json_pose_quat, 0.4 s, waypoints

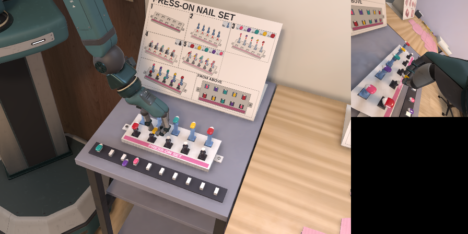R 480 296 62, 1 0 -100, 83 56 1, 9, tips 15 35 125, 24 59 126, 7 60 125. Base. Camera 1100 -26 828, -59 37 -72, 51 86 2
{"arm": {"position": [0.480, 0.296, 0.062], "rotation": [0.006, 0.468, 0.884, 0.001], "gripper": 0.009, "thumb": [0.015, 0.035, 0.125], "index": [0.024, 0.059, 0.126], "middle": [0.007, 0.060, 0.125]}, "base": [0.000, 0.000, 0.000]}

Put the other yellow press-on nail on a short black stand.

{"arm": {"position": [0.466, 0.294, 0.057], "rotation": [0.002, 0.464, 0.886, -0.002], "gripper": 0.000, "thumb": [0.015, 0.040, 0.123], "index": [0.023, 0.057, 0.125], "middle": [0.007, 0.058, 0.125]}}
